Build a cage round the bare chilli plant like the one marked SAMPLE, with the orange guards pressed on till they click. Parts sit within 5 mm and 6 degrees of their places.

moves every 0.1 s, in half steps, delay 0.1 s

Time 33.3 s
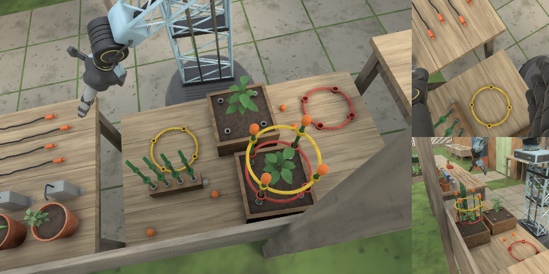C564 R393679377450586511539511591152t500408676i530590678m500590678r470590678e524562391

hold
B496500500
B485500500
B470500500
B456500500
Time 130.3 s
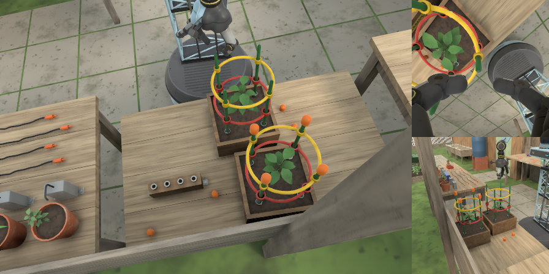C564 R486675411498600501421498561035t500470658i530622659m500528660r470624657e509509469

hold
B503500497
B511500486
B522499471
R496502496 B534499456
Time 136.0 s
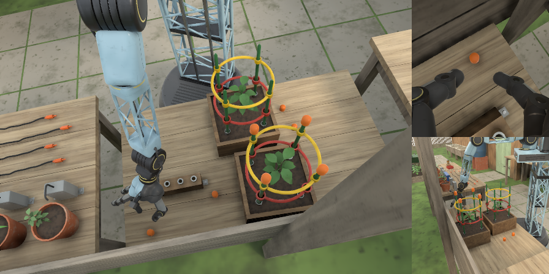C564 R415760291476583450409498541041t500464676i530620661m500528678r470624657e441595368

R496542465489488503500t500503501i500503497r500501499
R497526477493492501500t500503500i500503497m500503500
R497510489i500503497
Ri500503497m500501500r500502498
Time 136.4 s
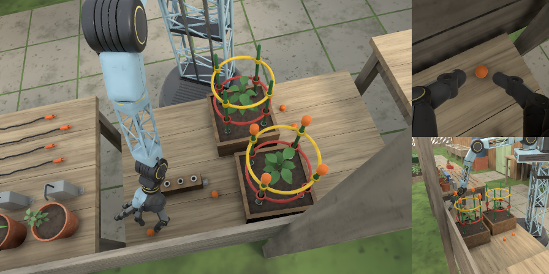C564 R414769283479579443406499534040t500467676i530619662m500529678r470623659e436609369

Ri500503497
Ri500503497r500503497
hold
R500500500i500505496
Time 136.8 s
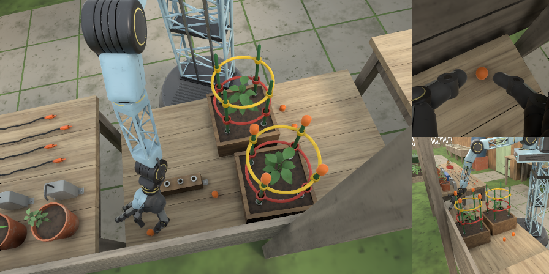C564 R414769283479579442406499533040t500467676i530616664m500530678r470622659e436609369

R501500499
Ri500506495
Ri500505496
Ri500505496
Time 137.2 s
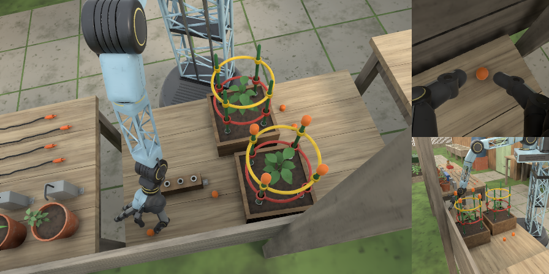C564 R415769283479579442406499533040t500467676i530620661m500530678r470622659e436609369

hold
hold
R497506497i500502498
R493518493
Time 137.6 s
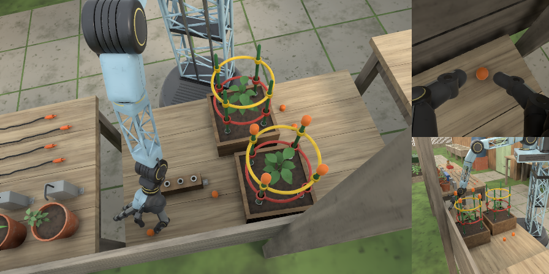C564 R415769283479579442406499533040t500467676i530623659m500530678r470622659e436609369

R489532491499498499500
R487542490
R487544490
R493544493i500502498r500502498
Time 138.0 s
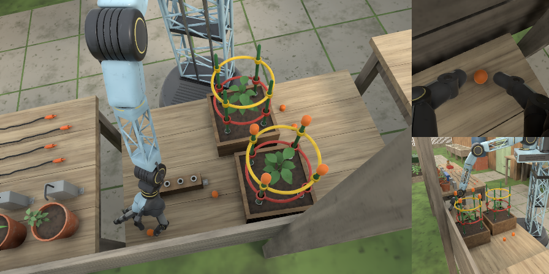C564 R412776280480579442405500532040t500467676i530623659m500530678r470622659e434617370

R496536496t500504500m500496500
R499528496t500505500m500495500
R499518499m500495500r500503497
R500508500t500505500m500495500
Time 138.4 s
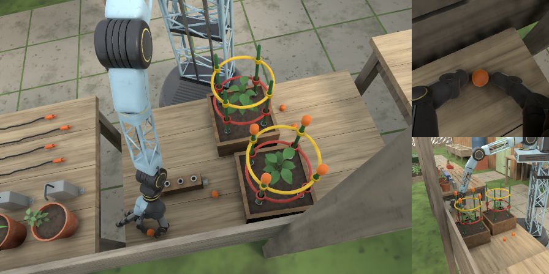C564 R412783279480579442405500532033t500470676i530622659m500527678r470621660e434626372

Rt500505500m500495500
Rm500495500
Rt500505500m500495500
Rt500501500m500499500
Rt500512496i500500499m500481492r500502499
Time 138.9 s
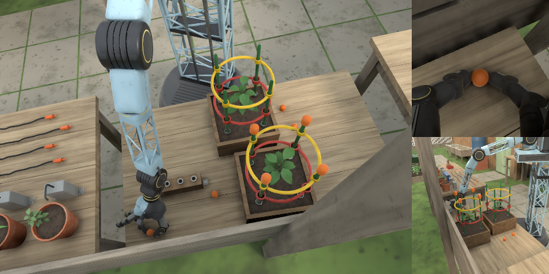C564 R412784279480579442405500532023t500475676i530622659m500522678r470621660e434627372

Rt500522490i500497503m500465482r500498502
Rt500519492i500493506m500472487r500493506
Rt500515495i500492506m500480493r500492506
Rt500514495i500492506r500492506
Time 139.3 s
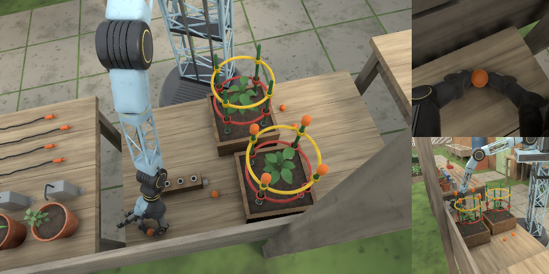C564 R412784279480579442405500532019t500477675i530618663m500519677r470619662e434627372

Rt500517493i500494504m500475489r500492506
Rt500521491i500495503m500469485r500492506
R501490499t500525489i500496502m500464481
R501474499t500527487i500495503m500460478
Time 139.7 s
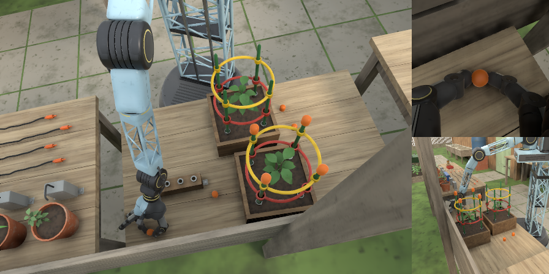C564 R411784279479579442405499532019t500477675i530609669m500519677r470615665e435627372

R504454501t500530486i500494503m500456475
R506438509t500525489i500493504m500463481r500498501
R515428521500502500500t500519493i500493504m500471487r500497502e485412490
R531426540t500515495i500494503m500477491e489404491
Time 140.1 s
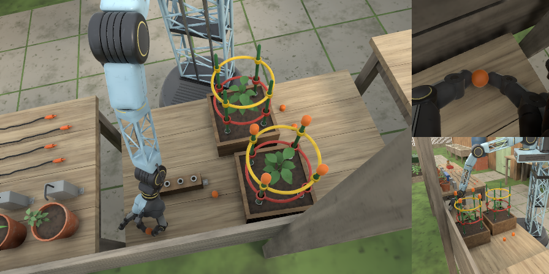C564 R412775280480579442405500532019t500477675i530602673m500519677r470607671e434617370

R543424553500502500500t500518493i500497501m500473488e504400493
R550424560500504500500t500522491m500468485r500501499
R552424561t500525489i500499500m500464481
R552424561501504499500t500528487i500498501m500460478
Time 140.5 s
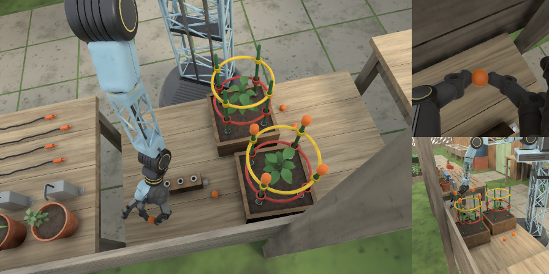C564 R420760290478578442406500534019t500477675i530596676m500519677r470606672e434597369

R552422561501504499500t500530486m500457475
R552422561501506501500i500499500e538410510
R552422561501506501500e544414513
R552422559501506501500e545414517
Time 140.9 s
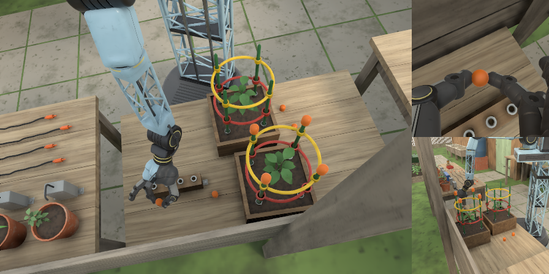C564 R431744303477578442407500537018t500478675i530594677m500519677r470603674e440578370

R553420557500506500500e548414520
R552422559500508500500e549416525
R553420557500508500500
R553420557501508501500
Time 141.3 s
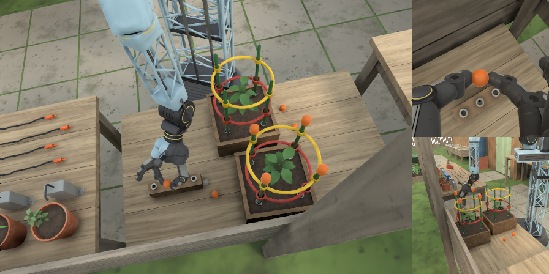C564 R441727316475578443409500541018t500478675i530594676m500519677r470603674e449560374

R552418556501508501500
R553420554501508501500
R553420554500508500500
R552418556500508500500
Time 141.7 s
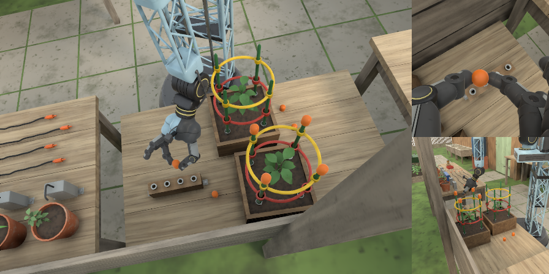C564 R452710328472578445411500545018t500478675i530594676m500519677r470603674e460543382

R552418556500508500500e543422556
R555422556501508501500e543424558
R557426559501508501500
R560430562
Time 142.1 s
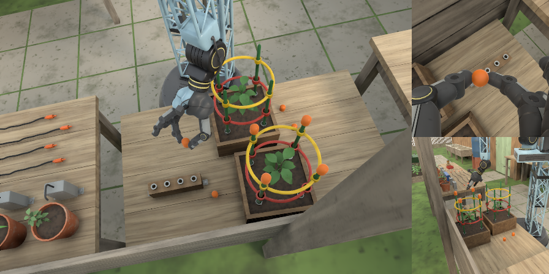C564 R463694340469578446413500550018t500478675i530594676m500519677r470603674e468527393

R561434566500506500500
R563438567500506500500
R566444570501506501500
R568450573501504501500
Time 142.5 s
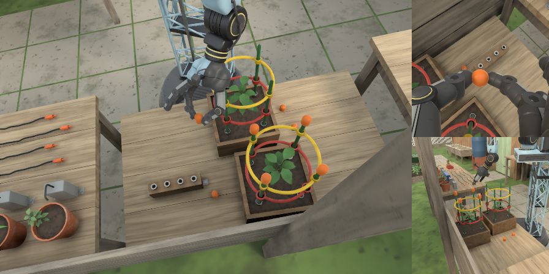C564 R475680353467578447415500553018t500478675i530594676m500519677r470602674e477514406

R566458573500504500500
R561466569
R552480556
R539494540501502501500e532494524
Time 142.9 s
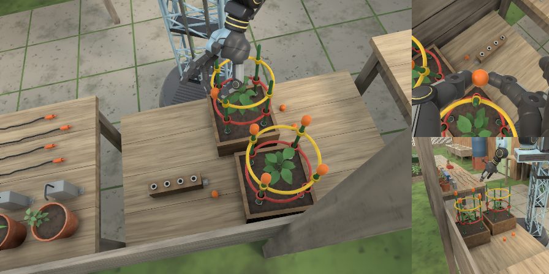C564 R488671368466578448417500555018t500478675i530594676m500519677r470602674e484506418

R525510526e530506507
R513522513t500525489i500498501m500463481r500504497e523516492
R504520504t500519492i500494503m500471487r500502499e513516487
R500510500t500514495m500479492e506508492
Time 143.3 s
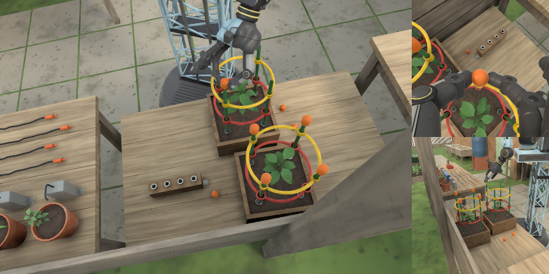C564 R494672375465578449417499556018t500477675i530594676m500519677r470602674e489506420

Rt500513495i500499501r500504497e500500497
R499500501i500502499m500479492r500504497
Ri500503498
R497504500
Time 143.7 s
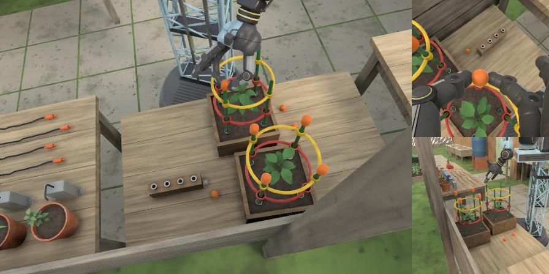C564 R494673375465579449417499556020t500477675i530591678m500520678r470602674e490508419

R496512501
R496518504i500502499r500507496
R497520503
R499518501
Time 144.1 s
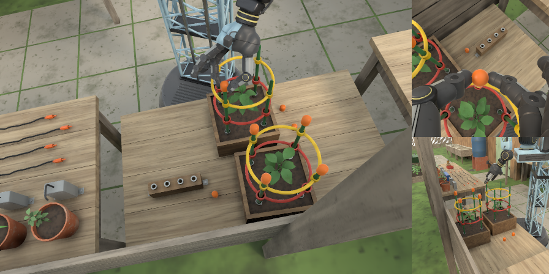C564 R494675375465579449417499556020t500477675i530593677m500520678r470602674e491509418

R500518500
R500520500
R500520500
R500520500
